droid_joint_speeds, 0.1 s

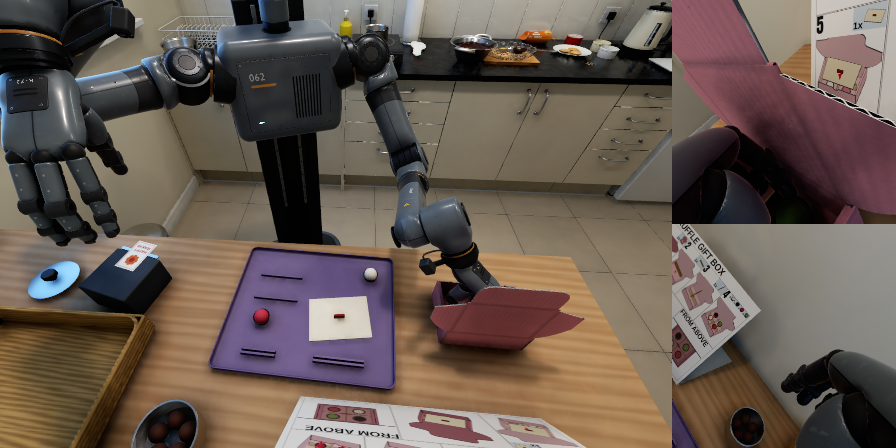R joints 53 78 -13 119 78 -98 46, 538 -280 1239, 0 0 -100, 100 0 0, 96, tips 17 -13 122, 29 106 123, 6 107 125, -18 107 121. L joints 32 21 -21 87 0 -85 71, 684 236 903, 13 -13 -98, -73 -68 0, 18, tips 17 -22 124, 25 -68 125, 6 -44 68, -13 -41 60. Torso joints 656. Camera 884 -88 1481, -66 18 -73, 27 96 -1

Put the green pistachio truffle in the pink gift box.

[0.00, 0.00, 0.00, 0.00, 0.00, 0.00, 0.00, 0.00, 0.000, 0.000, 0.000, 0.000, 0.000, 0.000, 0.000, 0.000, 0.000, 0.000, 0.000, 0.000, -0.02, -0.02, -0.03, -0.11, -0.03, 0.12, 0.04, 0.97, 0.003, 0.015, -0.003, 0.000, -0.011, -0.001, 0.000, 0.000, 0.000, 0.000, 0.000, 0.000, 0.000]
